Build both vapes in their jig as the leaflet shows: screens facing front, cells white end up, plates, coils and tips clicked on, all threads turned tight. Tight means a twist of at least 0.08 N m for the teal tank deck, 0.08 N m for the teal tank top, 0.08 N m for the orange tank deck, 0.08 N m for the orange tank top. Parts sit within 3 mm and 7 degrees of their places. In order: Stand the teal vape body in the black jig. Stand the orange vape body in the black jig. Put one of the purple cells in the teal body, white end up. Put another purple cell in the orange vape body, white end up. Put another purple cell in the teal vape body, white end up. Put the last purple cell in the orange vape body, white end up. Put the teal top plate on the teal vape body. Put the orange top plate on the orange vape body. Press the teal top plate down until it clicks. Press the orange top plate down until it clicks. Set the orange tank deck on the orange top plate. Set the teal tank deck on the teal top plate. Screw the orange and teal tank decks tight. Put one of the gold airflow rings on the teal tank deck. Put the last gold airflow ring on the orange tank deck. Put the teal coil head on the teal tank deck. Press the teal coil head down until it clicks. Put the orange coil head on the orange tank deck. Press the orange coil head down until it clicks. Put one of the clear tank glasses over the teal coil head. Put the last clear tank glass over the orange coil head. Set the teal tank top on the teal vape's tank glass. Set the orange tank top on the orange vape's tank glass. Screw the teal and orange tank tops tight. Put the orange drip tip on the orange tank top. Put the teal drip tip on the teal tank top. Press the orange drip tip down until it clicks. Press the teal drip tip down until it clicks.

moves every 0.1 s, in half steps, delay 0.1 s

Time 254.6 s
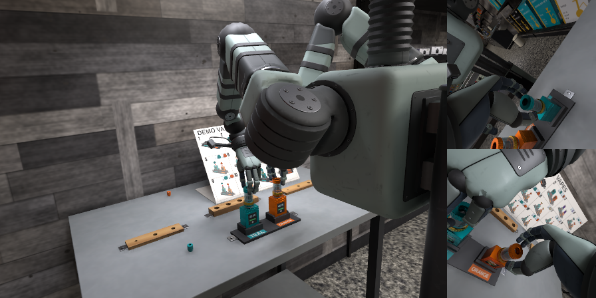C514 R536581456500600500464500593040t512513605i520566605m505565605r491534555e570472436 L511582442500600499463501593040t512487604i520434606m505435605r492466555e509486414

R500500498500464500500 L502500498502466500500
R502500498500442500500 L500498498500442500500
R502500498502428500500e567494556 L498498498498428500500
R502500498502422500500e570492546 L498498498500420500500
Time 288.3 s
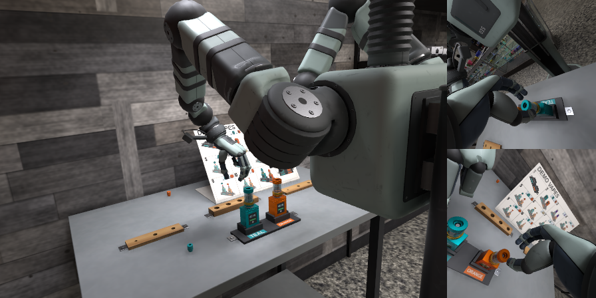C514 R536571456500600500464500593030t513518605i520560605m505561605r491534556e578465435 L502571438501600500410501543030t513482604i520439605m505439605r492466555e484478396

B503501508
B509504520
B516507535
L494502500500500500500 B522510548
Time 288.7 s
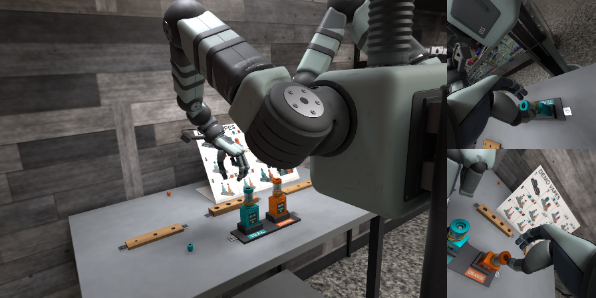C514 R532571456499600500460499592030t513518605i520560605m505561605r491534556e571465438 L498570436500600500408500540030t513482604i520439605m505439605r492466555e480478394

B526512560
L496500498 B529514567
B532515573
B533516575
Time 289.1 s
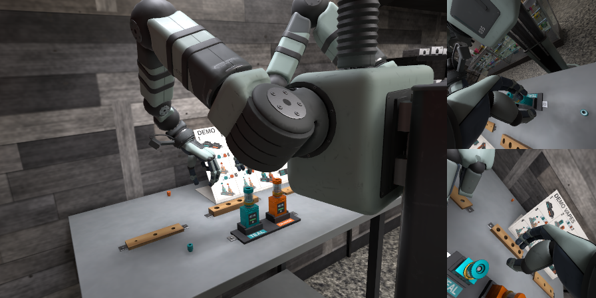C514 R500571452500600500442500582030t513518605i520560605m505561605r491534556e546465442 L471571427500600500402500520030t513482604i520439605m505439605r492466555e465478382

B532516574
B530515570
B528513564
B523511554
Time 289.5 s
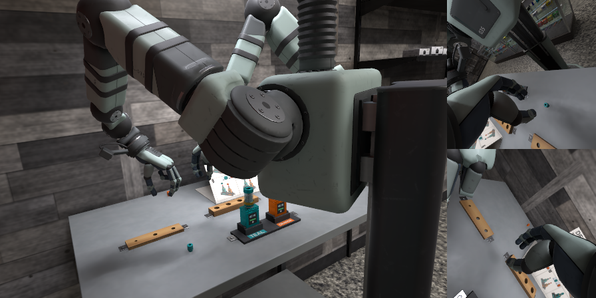C514 R474571443500600500428500570030t513518605i520560605m505561605r491534556e518465442 L450571413501600500400501502030t513482604i520439605m505439605r492466555e451477366

B518508541
B512505527
B505502512
hold
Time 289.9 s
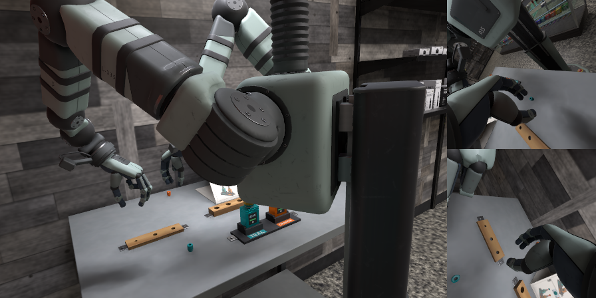C514 R459571436500600500421500562030t513518605i520560605m505561605r491534556e507465440 L439571402501600500400501491030t513482604i520439605m505439605r492466555e446477358

L506498502
hold
hold
hold
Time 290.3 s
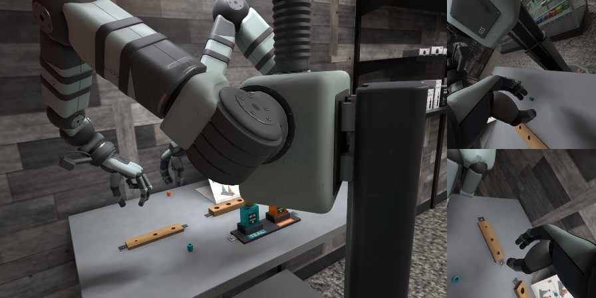C514 R461571436500600500421500562030t513518605i520560605m505561605r491534556e507465440 L440571403500600500400500491030t513482604i520439605m505439605r492466555e446478358

hold
hold
hold
R499508524 L514510507500490500500
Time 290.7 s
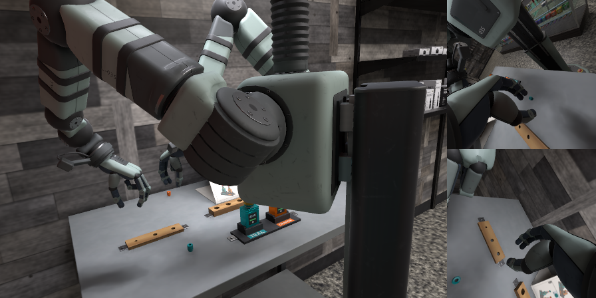C514 R460571436500600500421500562030t513518605i520560605m505561605r491534556e507465440 L440571403500600500400500491030t513482604i520439605m505439605r492466555e446478358

R489518551500502500500 L525526513500478500500
R480532583500504500500 L539544524498464500500
R472538603 L548554533500454502500
R472544617500504500500 L558562535500446502500
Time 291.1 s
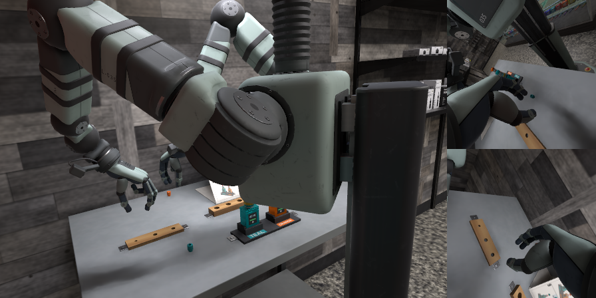C514 R457576448500600500422500563030t513518605i520560605m505561605r491534556e504470452 L445578406501600500404500472030t513482604i520439605m505439605r492466555e444480358

R473544621500504502500 L564566537500442500500
R473544623502504502500 L564568537500440500500
R471544623502504500500 L562568535500440502500
R469546621500504500500 L558562533502444502500
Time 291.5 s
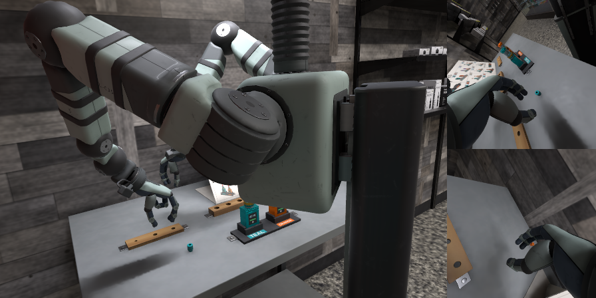C514 R449587477500600500424500565030t513518605i520560605m505561605r491534556e504480469 L459594415500600499428500431030t513482604i520439605m505439605r492466555e441488361

R471546621500504500500 L552556531502450502500
R471544621502504502500 L539542524502462502500
R472544619502504502500 L527530515500474500500
R472542613500504502500 L514514507
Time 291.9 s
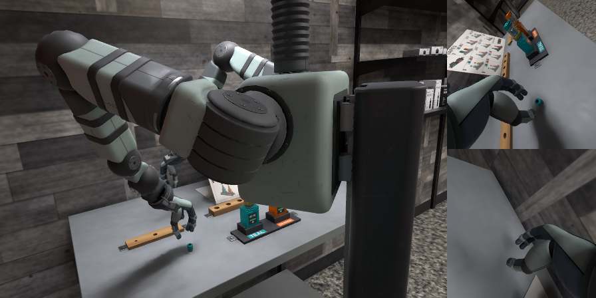C514 R443597502500600500426500567030t513518605i520560605m505561605r491534556e504493479 L468603421500600499450499413030t513482604i520439605m505439605r492466555e439495367

R472538603500504500500 L506504500502496500500
R480528581 L502498498
R487518555502502500500
R493508526502502502500
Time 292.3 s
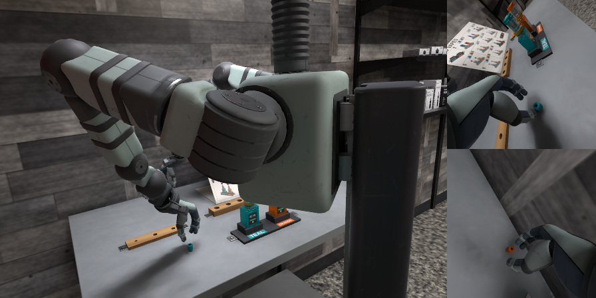C514 R438604520501600500427501569030t513518605i520560605m505561605r491534556e502505483 L468604421500600500452500412030t513482604i520439605m505439605r492466555e439496368

R498502506
R500496498
hold
hold
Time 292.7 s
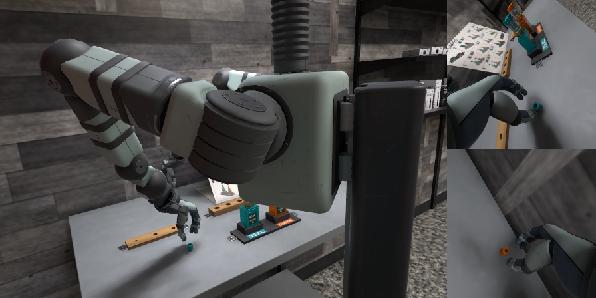C514 R438604522500600500428500569030t513518605i520560605m505561605r491534556e502506483 L468604421500600500452500412030t513482604i520439605m505439605r492466555e439496368

hold
R500498496 L500500496
R498498494 L498500496
hold
hold
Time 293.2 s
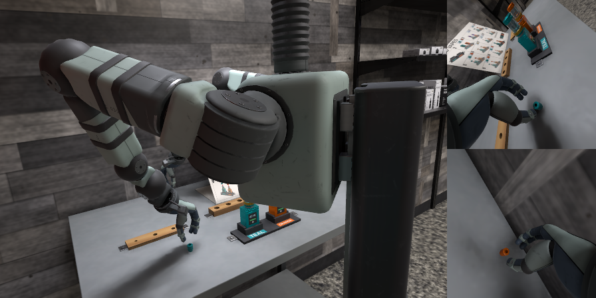C514 R437604521500600500428500569030t513518605i520560605m505561605r491534556e502506483 L468604421500600500452500412030t513482604i520439605m505439605r492466555e439496367

L502500498
hold
R500508496 L502510498
R496524494 L502528496
R494538494 L502540494
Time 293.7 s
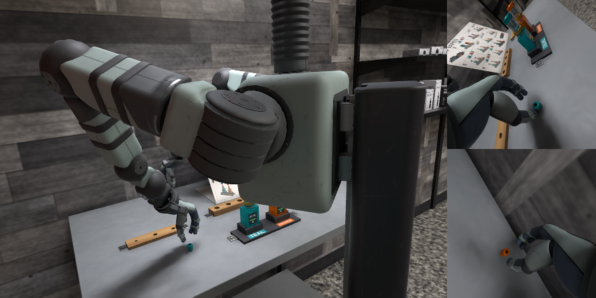C514 R437606521500600500428500569030t513518605i520560605m505561605r491534556e501509483 L468607421500600500452500412030t513482604i520439605m505439605r492466555e439498368

R496538496 L500540496
R500528496 L502528498
L502512498
R504500498
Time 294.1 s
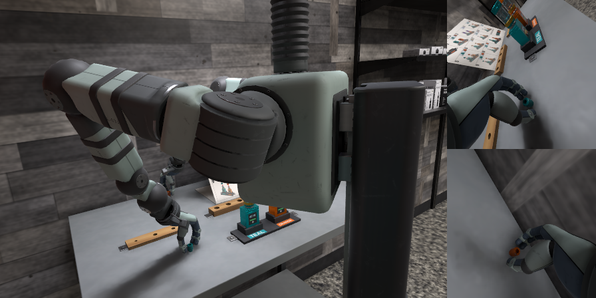C514 R436613521500600500428500569030t513518605i520560605m505561605r491534556e500514482 L468613421500600500452500412030t513482604i520439605m505439605r492466555e437504370

hold
hold
hold
Rt500503500i500499500m500498500 Lt500499500i500501500m500501500
Rt500506500i500495500m500495500 L502500498t500495500i500504500m500505500
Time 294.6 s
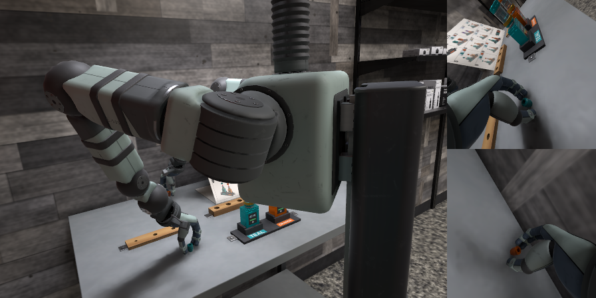C514 R436613521500600500428500569029t513518605i520560605m505561605r491534556e500514482 L468613421500600500452500412030t513482604i520439605m505439605r492466555e437504370

Ri500492500m500492500 Lt500492500i500508500m500508500
Rt500505500i500493500m500495500 Lt500490500i500510500m500510500
Rt500504500i500495500m500495500 Lt500497500i500501500m500501500
Rt500505500i500496500m500495500 Lt500502500i501500500m500501500
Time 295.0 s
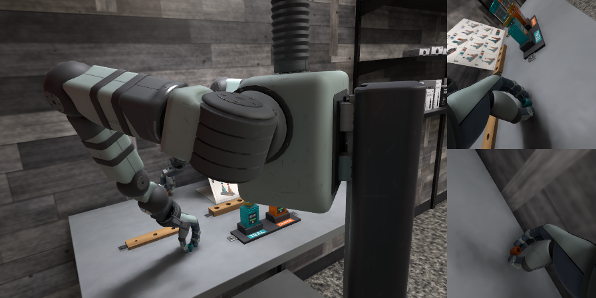C514 R436613521500600500428500569015t513525605i520552605m505553605r491534556e500514482 L468613421500600500452500412013t513473604i520448605m505448605r492466555e437504370

Rt500502500i500499500m500499500 Lt500500501i500502500m500502500
Rt500506498i499497499m500497499r500500499 Lt500499500i500501500m499500500
Rt501508497i499496498m500497498r500500497 Lt500495499i499502499m500502499
Rt500504498i500497499m500499499 Lt500498500i500501500m500501500
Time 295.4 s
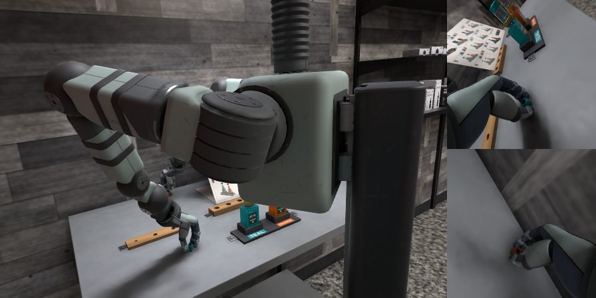C514 R436612521500600500428500569010t513528604i520551605m505551605r491534555e500514482 L468613421500600500452500412013t513474605i520448605m505448605r492466555e437504370

Rt500503499i500497499m500499499 Lt500498500m500501500
Rt500505499m500498499r500500498 Lt500494499i500502500m500502500r500500499
Ri499496499r500500498 Lt501490497i499504499m500504499r500500497
Rt501506499r500500498 Lt501490496i499505498m500505498
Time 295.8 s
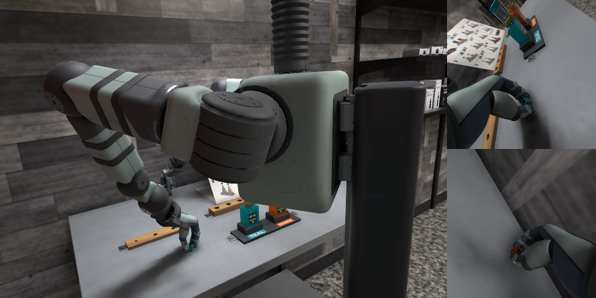C514 R436613521500600500428500569008t512529604i520550605m505550604r491534552e500514482 L468613421500600500452500412010t513471604i520449605m505449605r492466555e437504370

R502494496i499496499m500497499r500500498 L500494498t501490496i499506498m500506497
R502474496t501507498r500500498 L500476498t500491497r500500498
R504450492500498500500i499495499r500501498 L502452498r500500498e505462484
R517426475500486500500r500501498 L502422498r500500498e511436473
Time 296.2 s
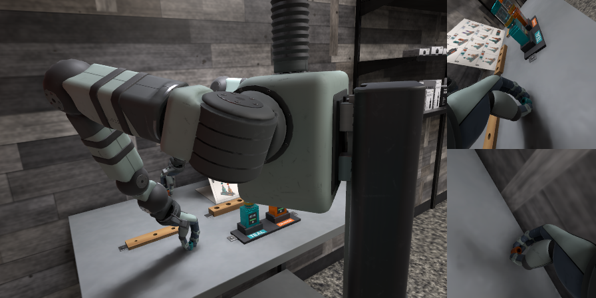C514 R436608520500600500428500569008t513529604i520550605m505550604r491534549e501509483 L468608421500600500452500412008t513470604i520450605m505450605r492466551e438500368

R535412454500472500500t501506499i499496499 L502398496r500500498
R547406440500464500500e560404509 L502384496
R554406433500460500500t501508497i499495498r500501499e570408506 L502380496t501490497r500499498
R554408429500458500500t501509497m500497499e574414500 L500382498
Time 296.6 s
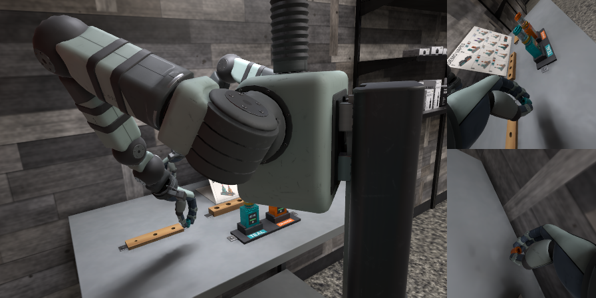C514 R445589509500600500413500550008t513529605i520550605m505550604r491535548e513489484 L468585421500600500452500412008t513470604i520450605m505450604r492466549e445480359

R552410429500458500500r500501499 L500394498498500500500
R550414431500458498500i499494498m500496499 L500418498
R545420438500462498500 L500444498r500499499
R535438452498470498500t501509497 L498472498
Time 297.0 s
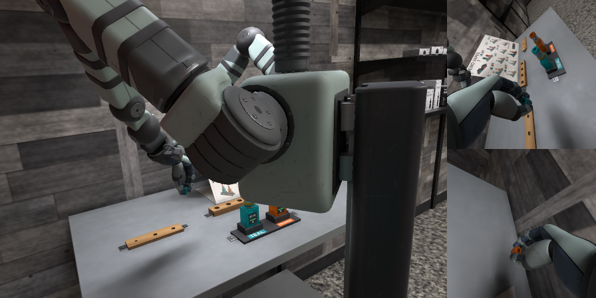C514 R454574497500600501403499526008t513529604i520550605m505550605r491536547e529473481 L469568420500600500452500412008t513470604i520450605m505450604r492465548e452469351

R524458467498480500500
R513478483500490500500 L500500500
L500500500
hold
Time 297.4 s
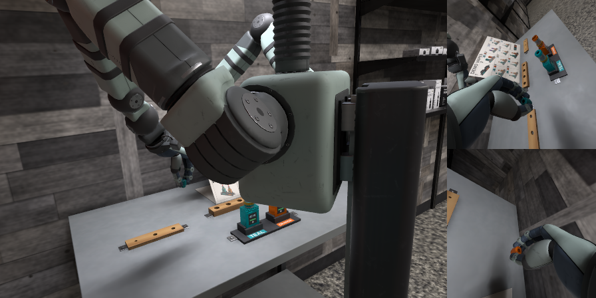C514 R459566491499600500401499514008t513529604i520550605m505549605r491536547e534470480 L468566421500600499452500412008t513470604i520450605m505450604r492464547e453468350

hold
B500500499
B496499492
B490496479
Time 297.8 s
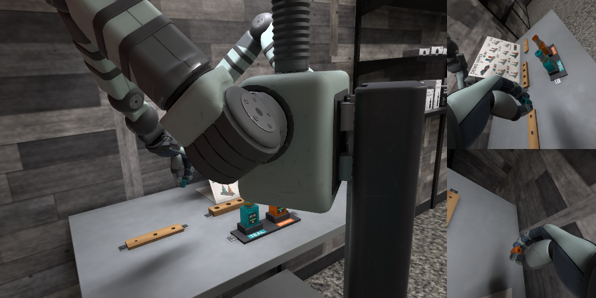C514 R459566491500600500401500514008t513529604i520550605m505549605r491536547e535470480 L469566421500600500451500413008t513470604i520450605m505450604r492464547e453468351

B483493464
B477491450
B471490439
B467488430
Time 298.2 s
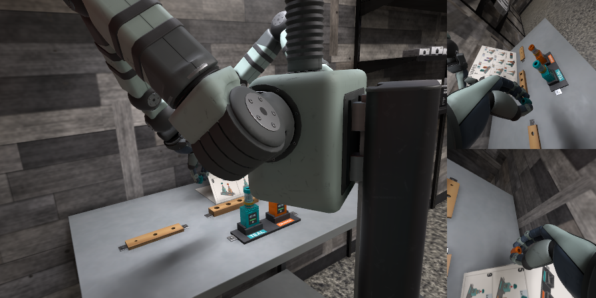C514 R491566501500600500405500530008t513529604i520550605m505549605r491536547e560469478 L489566430500600500438500422008t513470604i520450605m505450604r492464547e460468361

B465487426
B465488425
B466489428
B469489434
